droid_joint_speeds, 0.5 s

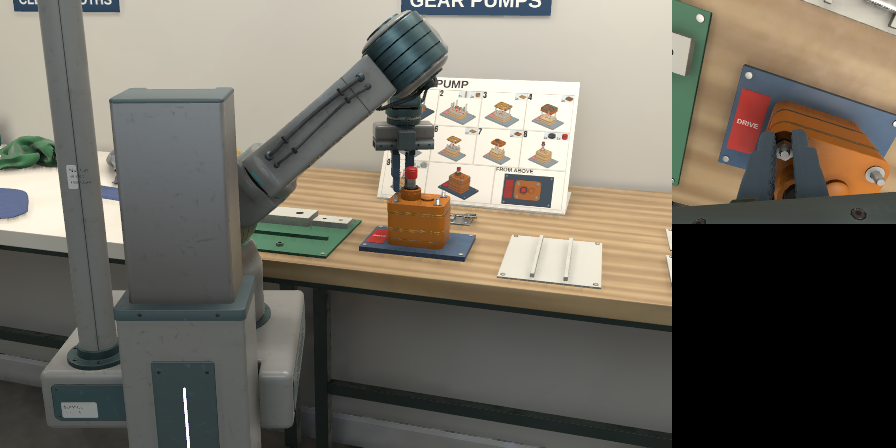R joints -77 -49 -91 109 -50 76 -5, 380 -310 102, 0 0 -100, 10 -99 0, 12. Torso joints 449. Camera -1068 -212 492, 95 2 -31, 2 -100 -1

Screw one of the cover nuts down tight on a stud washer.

[-0.04, 0.25, -0.24, -0.02, 0.24, -0.18, 1.05, 1.00, 0.000]
